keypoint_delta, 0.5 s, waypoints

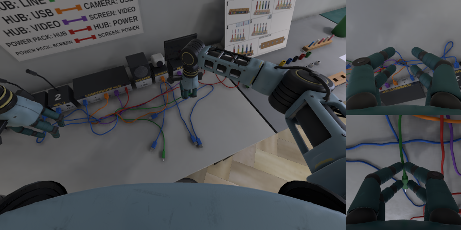R 68 513 404, 0 100 0, -23 0 97, 0, tips 18 -7 131, 19 8 132, -19 14 130, -19 -7 130. L -367 379 167, 0 100 0, -100 0 1, 27, tips 19 21 131, 19 -21 131, -19 -21 131, -19 22 131. Base. Head 0 60. Camera 570, 0 87 50, 100 0 0

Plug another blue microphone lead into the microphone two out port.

R487501459490500499509500499t500533475i500453457m500457465r500542461 L500500500505500500496500500i500500500m500500500r500500500 B500500500 E500499
